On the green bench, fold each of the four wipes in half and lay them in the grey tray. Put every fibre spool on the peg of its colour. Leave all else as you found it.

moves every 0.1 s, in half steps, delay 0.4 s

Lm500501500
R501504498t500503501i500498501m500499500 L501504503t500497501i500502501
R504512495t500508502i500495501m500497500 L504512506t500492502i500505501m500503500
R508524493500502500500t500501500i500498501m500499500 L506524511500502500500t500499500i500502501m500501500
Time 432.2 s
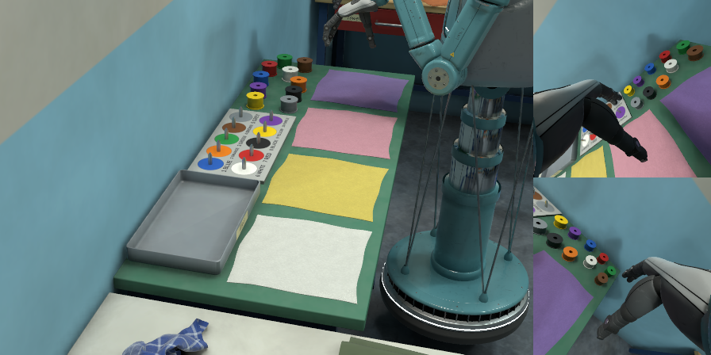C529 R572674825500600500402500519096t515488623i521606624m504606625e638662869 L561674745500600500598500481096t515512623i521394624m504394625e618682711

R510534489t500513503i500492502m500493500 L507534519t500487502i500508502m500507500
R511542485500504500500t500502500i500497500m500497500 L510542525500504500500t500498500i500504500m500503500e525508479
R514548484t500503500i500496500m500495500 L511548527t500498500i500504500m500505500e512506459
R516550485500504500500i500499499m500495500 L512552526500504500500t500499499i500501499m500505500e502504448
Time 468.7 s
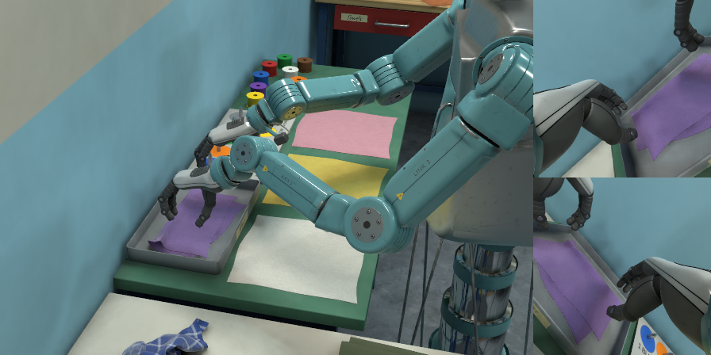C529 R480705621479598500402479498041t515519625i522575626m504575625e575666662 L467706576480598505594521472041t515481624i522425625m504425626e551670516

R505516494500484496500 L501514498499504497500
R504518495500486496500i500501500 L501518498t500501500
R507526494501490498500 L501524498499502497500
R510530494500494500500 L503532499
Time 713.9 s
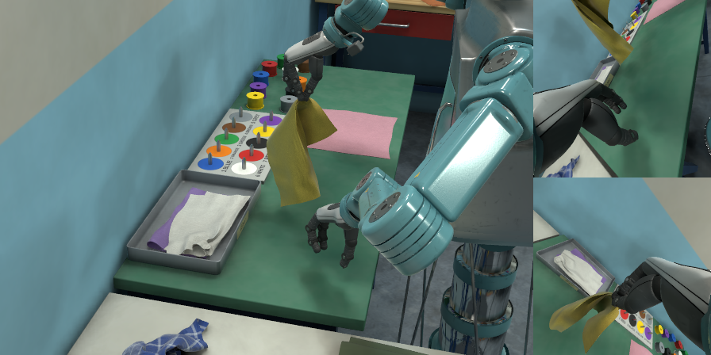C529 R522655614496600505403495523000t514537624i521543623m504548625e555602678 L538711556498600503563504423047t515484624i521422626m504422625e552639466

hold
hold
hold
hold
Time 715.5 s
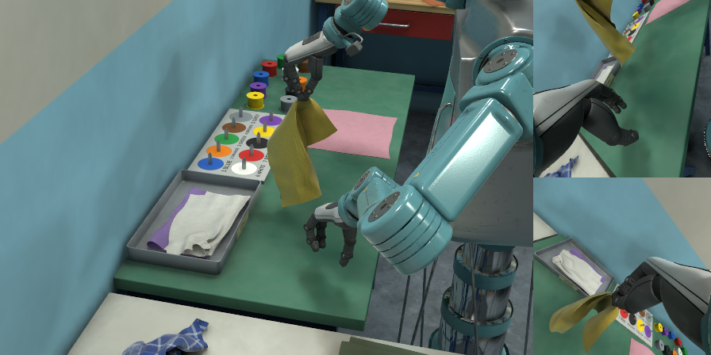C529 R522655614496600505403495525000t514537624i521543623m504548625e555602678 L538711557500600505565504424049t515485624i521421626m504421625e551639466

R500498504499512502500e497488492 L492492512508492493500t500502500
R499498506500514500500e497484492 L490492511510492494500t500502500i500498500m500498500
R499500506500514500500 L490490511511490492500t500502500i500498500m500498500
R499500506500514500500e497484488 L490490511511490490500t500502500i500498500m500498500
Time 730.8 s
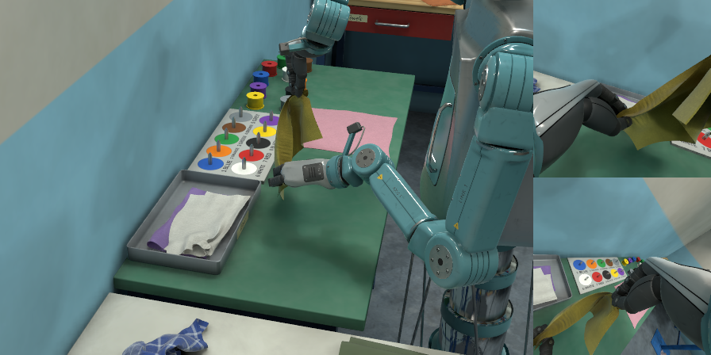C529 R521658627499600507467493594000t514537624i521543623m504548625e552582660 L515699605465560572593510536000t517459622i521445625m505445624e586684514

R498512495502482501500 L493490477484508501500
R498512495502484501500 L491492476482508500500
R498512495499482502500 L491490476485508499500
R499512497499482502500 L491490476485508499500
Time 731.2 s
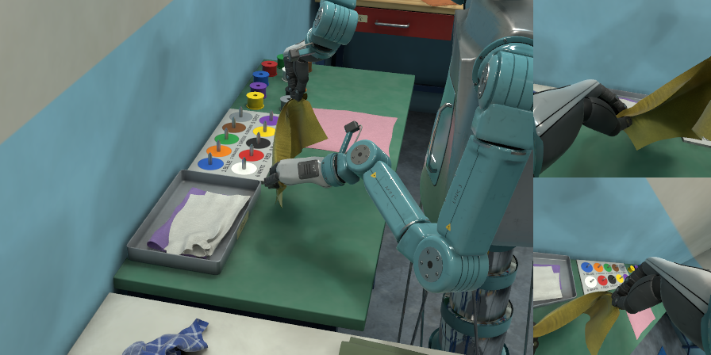C529 R520660626497600508455492589000t514537624i521543623m504548625e552581661 L513697599469568567595514530000t517459622i521445625m505445624e580683508

R499512497501482503500 L494490475485508499500
R498514495502482501500 L493490477484508501500
R498516495502482501500 L493490477484508501500
R498518495501484503500 L492490479485508499500
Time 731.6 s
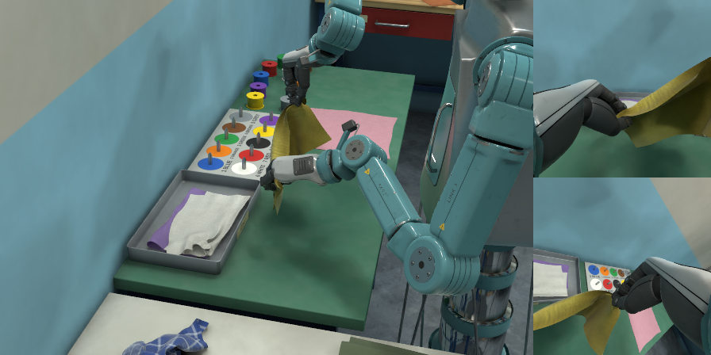C529 R520663625495600508444491582000t514537624i521543623m504548625e552582662 L512695594473575560596517522000t517459622i521445625m505445624e575681504

R496518494501484503500 L494490480485508499500
R497516492502482501500 L494490480483506499500
R497518492502482501500 L493492481483506499500e473482487
R497518492499482502500 L493490481484508501500e474482485
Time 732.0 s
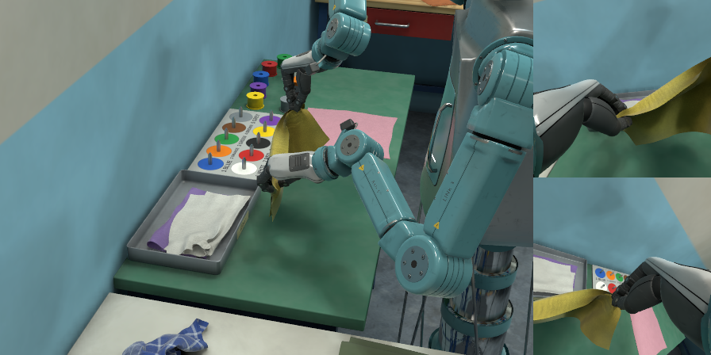C529 R519666624493599508434489574000t514537624i521543623m504548625e552584663 L510693588476582552597519514000t517459622i521445625m505445624e571678500

R497518492499482502500 L494490480484508501500
R499518493501482503500 L494492480485508499500
R499518493501482503500 L493490481485508499500
R498518490502482501500 L495490482485508499500
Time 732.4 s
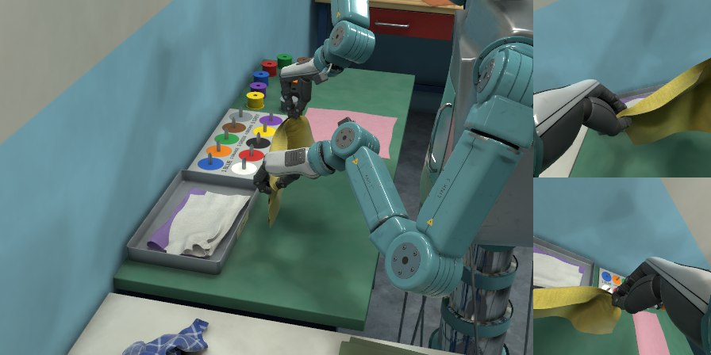C529 R519669623491599508425488565000t514537624i521543623m504548625e551585662 L509691584479588543598520507000t517459622i521445625m505445624e566675497

R495520491502482501500 L495490482484508501500
R496520489499482502500e497526507 L495492482484508501500
R496522489499484502500e497528512 L494492484485508499500
R498522490501484503500e496522505 L496492485485508499500
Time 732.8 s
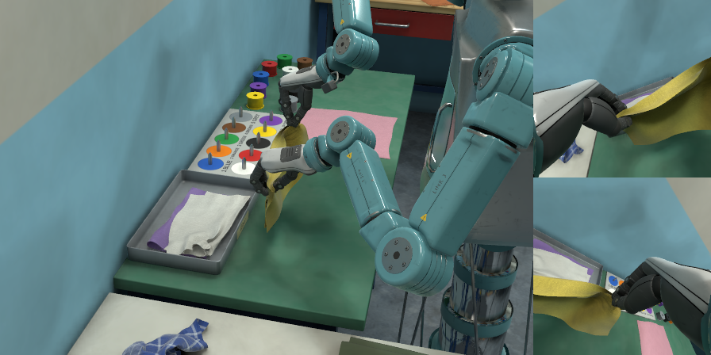C529 R518673621488599507417486554000t514537624i521543623m504548625e551587663 L508690579481592534598521498000t517459622i521445625m505445624e562672494

R498522490502482501500e496518498 L494492484485508499500
R496516489502484501500e498516504 L495490487485506499500
R498518490502486501500e497524505 L497494488487506500500
R497516492499488502500e499524511 L496494489489506499500
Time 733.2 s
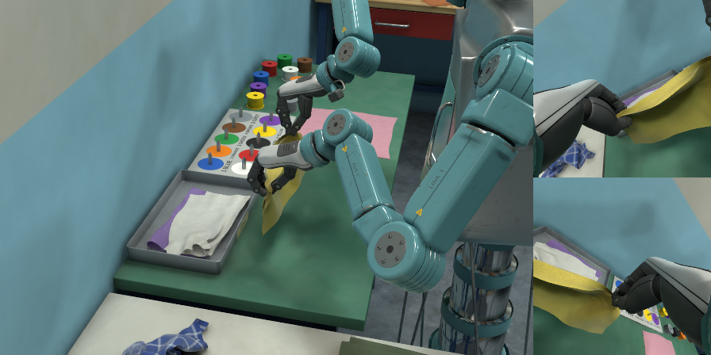C529 R517677619486599506411485543000t514537624i521543623m504548625e550592664 L507688575482595525597520490000t517459622i521445625m505445624e558669493

R496512494499488502500e502522514 L495494491489506499500
R498510495499490502500 L497494492491504500500
R498510495500492500500 L499496493493502501500
R500508496500494500500 L499498493496502500500
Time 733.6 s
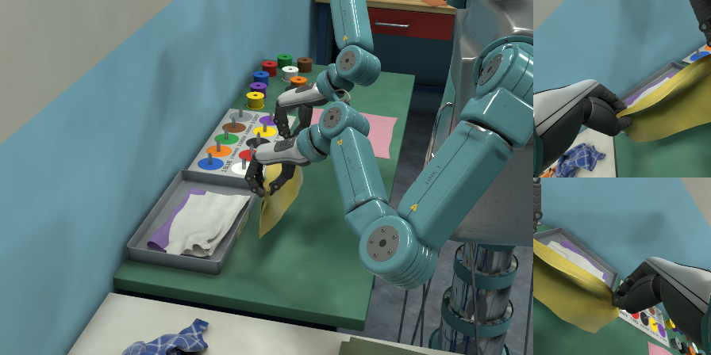C529 R517682616485599506407484532000t514537624i521543623m504548625e549596665 L506686572483597515597519483000t517459622i521445625m505445624e555666492

R499504497e502514510 L497498496496502500500
R500504500500498500500
R500502500 L500500500
hold
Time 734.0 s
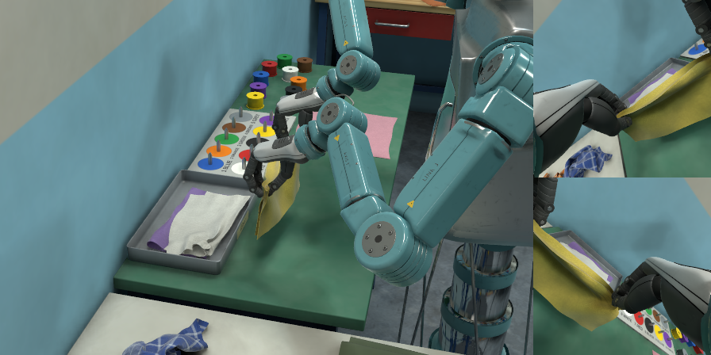C529 R516684615484599504405483525000t514537624i521543623m504548625e549599666 L506685570484598509596518479000t517459622i521445625m505445624e553664491

hold
hold
hold
hold
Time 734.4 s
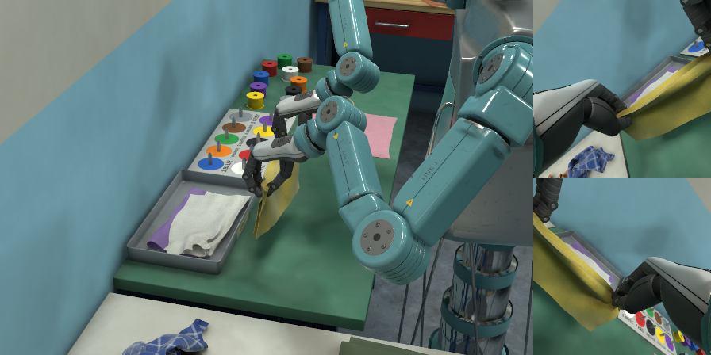C529 R516685615484599504404483523000t514537624i521543623m504548625e550601668 L505685569484598507596517478000t517459622i521445625m505445624e552664491

hold
hold
hold
hold
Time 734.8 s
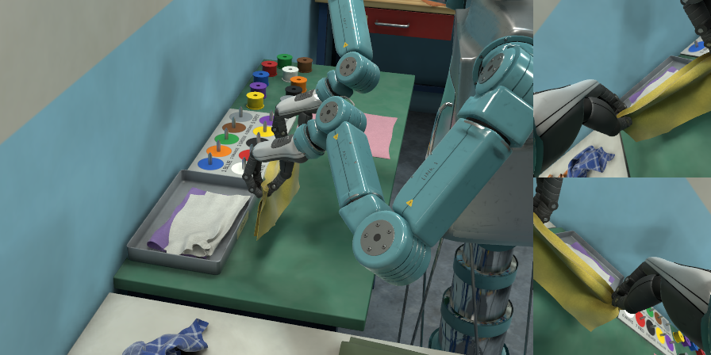C529 R516685615484599504404483523000t514537624i521543623m504548625e550601668 L505685569484598507596517478000t517459622i521445625m505445624e552664491

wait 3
R497502501 L497502501
R493506501 L493506501
R489510504 L490510502
R487512505 L488514503
R483514503 L485516504497500501500
R480518504502498501500e501524507 L482518505
R478520505e503534512 L478522505
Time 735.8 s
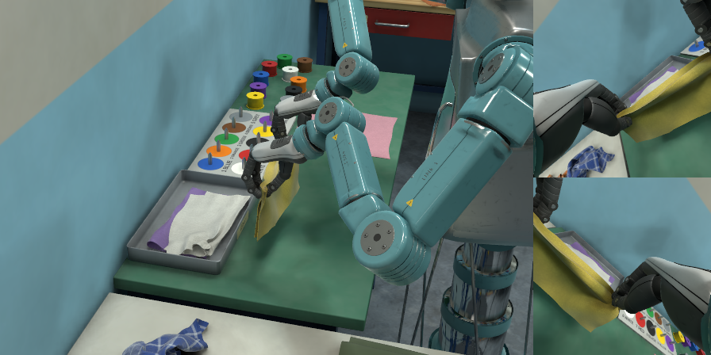C529 R515686615484599504404483523000t514537624i521543623m504548625e550601667 L505686569484598507596517478000t517459622i521445625m505445624e552664491

R475522506 L475526506
R472524507 L474526508497500501500
R471524506 L474526508
R471524506e503528504 L473526505
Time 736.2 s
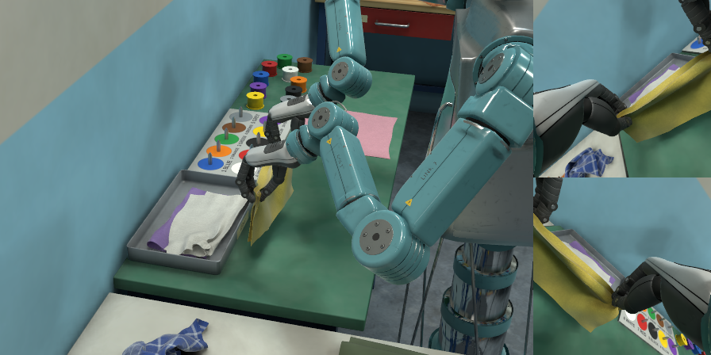C529 R512689616483599505404483523000t514537624i521543623m504548625e550604668 L501689570484598506596517478000t517459622i521445625m505445624e552664492

R472522507e506536510 L472522507
R470520508e504526506 L472520507
R468518507e499514497 L470520508
R468518507e498510495 L469520505
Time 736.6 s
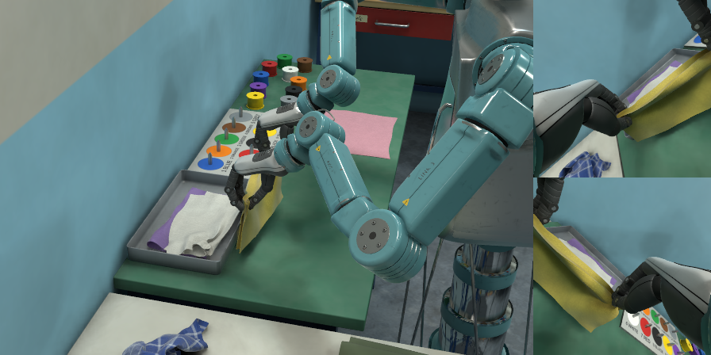C529 R506694617483598505404483522000t514537624i521543623m504548625e550610669 L496695571483599505596517477000t517459622i521445625m505445624e551665495

R468518507e497508492 L468518507
R467516509 L470518508
R467516509 L470518508
R466516506 L470518508
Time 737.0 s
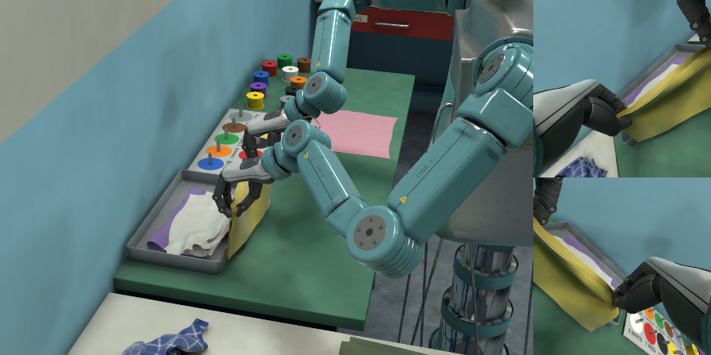C529 R500698618483598505404483522000t514537624i521543623m504548625e550615669 L490699573483598505596517477000t517459622i521445625m505445624e550665497

R466516506 L470516508
R465516508 L469514505498500499500e485490517
R467516509498500499500 L468514507e484490519
R467514509 L468514507e486492520
